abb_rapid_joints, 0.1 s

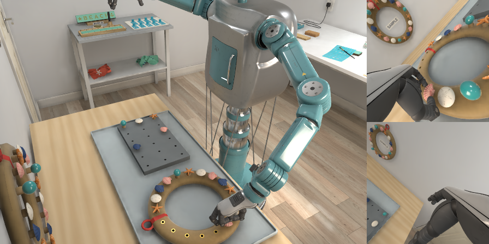R joints 113 33 -59 95 75 -111 55, 489 -170 535, 0 -1 -100, 100 0 0, 96, tips 15 -12 123, 21 106 124, 4 106 125. L joints 49 72 -74 57 130 -30 -55, 464 586 40, 2 -1 -100, -98 17 -2, 17, tips 17 -24 105, 18 -68 107, 7 -44 65. Torso joints 354. Base. Camera 838 1033 820, -37 -73 -57, -89 45 0
T_ROB_R: MoveAbsJ [113.4,32.8,-59.0,94.8,74.7,-111.1,54.6], vmax, fine, tool0;
T_ROB_R: g_MoveTo 96.0;
T_ROB_R: Set_thumb [15.0,-12.0,123.1];
T_ROB_R: Set_index [21.2,105.6,124.3];
T_ROB_R: Set_middle [4.0,106.3,125.3];
T_ROB_L: MoveAbsJ [48.9,72.1,-73.6,57.3,130.3,-29.5,-54.9], vmax, fine, tool0;
T_ROB_L: g_MoveTo 17.4;
T_ROB_L: Set_thumb [17.0,-23.8,105.1];
T_ROB_L: Set_index [17.7,-68.1,107.1];
T_ROB_L: Set_middle [6.5,-44.4,65.1];
Set_torso [354.3];
Set_base [0.0,0.0,0.0];

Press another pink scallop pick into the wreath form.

T_ROB_R: MoveAbsJ [113.3,33.0,-59.0,94.9,74.8,-111.1,54.6], vmax, fine, tool0;
T_ROB_L: MoveAbsJ [49.9,73.1,-74.3,59.2,128.7,-29.2,-52.8], vmax, fine, tool0;
T_ROB_L: g_MoveTo 23.2;
T_ROB_L: Set_thumb [16.0,-20.8,105.7];
T_ROB_L: Set_index [16.7,-73.3,107.1];
T_ROB_L: Set_middle [6.5,-44.4,65.0];
